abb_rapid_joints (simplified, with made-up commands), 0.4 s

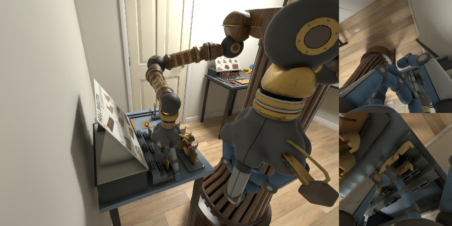R joints 22 76 -99 104 73 -91 84, 588 9 98, 1 -11 -99, 100 0 1, 1, tips 0 -10 180, 146 0 158, 0 11 181, -146 0 157. L joints 73 93 -79 115 98 -99 -117, 581 412 357, -1 0 -100, 94 35 -1, 6, tips 0 18 170, -25 0 113, -1 -7 177, 15 0 151. Torso joints 382. Base. Camera 812 545 645, -36 -80 -49, -92 39 4
T_ROB_R: MoveAbsJ [22.2,76.4,-99.0,104.3,73.2,-90.9,83.7], v10, fine, tool0;
T_ROB_R: g_MoveTo 1.3;
T_ROB_R: Set_thumb [0.0,-9.8,180.1];
T_ROB_R: Set_index [145.7,0.1,157.6];
T_ROB_R: Set_middle [-0.4,11.1,180.7];
T_ROB_R: Set_ring [-145.9,0.0,157.5];
T_ROB_L: MoveAbsJ [72.9,93.3,-78.7,114.8,97.7,-99.1,-116.8], v10, fine, tool0;
T_ROB_L: g_MoveTo 6.2;
T_ROB_L: Set_thumb [0.0,18.4,170.0];
T_ROB_L: Set_index [-25.2,0.1,113.0];
T_ROB_L: Set_middle [-0.5,-7.4,177.4];
T_ROB_L: Set_ring [15.1,0.3,151.5];
Set_torso [382.3];
Set_base [0.0,0.0,0.0];

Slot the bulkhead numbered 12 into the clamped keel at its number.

T_ROB_R: MoveAbsJ [22.4,76.9,-98.2,104.9,73.8,-91.6,83.9], v30, fine, tool0;
T_ROB_R: g_MoveTo 0.0;
T_ROB_R: Set_thumb [0.0,5.1,169.0];
T_ROB_R: Set_index [134.1,0.1,167.0];
T_ROB_R: Set_middle [-0.4,-11.6,164.3];
T_ROB_R: Set_ring [-134.5,0.0,166.6];
T_ROB_L: g_MoveTo 5.3;
T_ROB_L: Set_thumb [0.0,17.7,166.5];
T_ROB_L: Set_index [-26.3,0.0,113.5];
T_ROB_L: Set_middle [-0.4,-8.1,176.7];
T_ROB_L: Set_ring [17.5,0.3,149.2];
Set_base [0.0,0.1,0.0];
